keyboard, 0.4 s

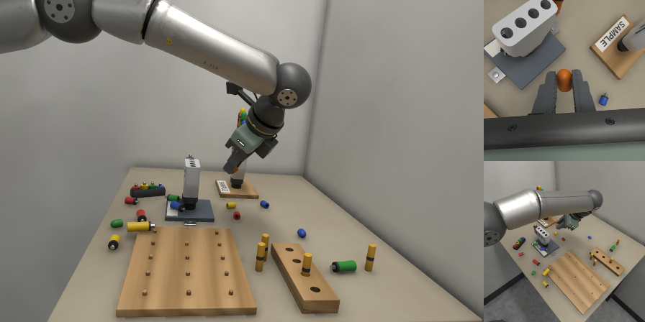R -3 164 746, -37 77 53, 50 -32 81, 17. Base. Camera 281, 2 20 98, 100 -10 0

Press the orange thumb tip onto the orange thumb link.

> a62 r25 w41 i4 e6 j24 x17
